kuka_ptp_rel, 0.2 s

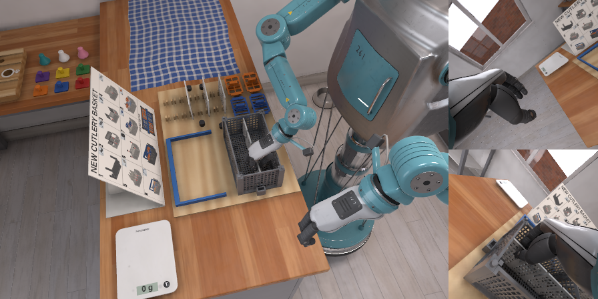R joints 69 1 -101 85 26 -84 99, 460 52 95, 8 -4 -100, 99 -7 9, 0, tips 15 40 124, 21 54 125, 4 53 125. L joints 88 73 -63 105 76 -80 30, 479 390 393, 0 0 -100, -100 1 0, 40, tips 15 -19 124, 21 -74 125, 4 -74 125. Torso joints 493. Base. Camera 706 564 1027, -15 -54 -83, -94 34 -5

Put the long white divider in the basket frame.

R: SET_thumb({thumb_x -0.5, thumb_y -8.0, thumb_z 2.5})
R: SET_index({index_x 0.3, index_y 7.3, index_z 2.2})
R: SET_middle({middle_x -0.3, middle_y 4.7, middle_z 1.3})
L: GRIP(39.9)
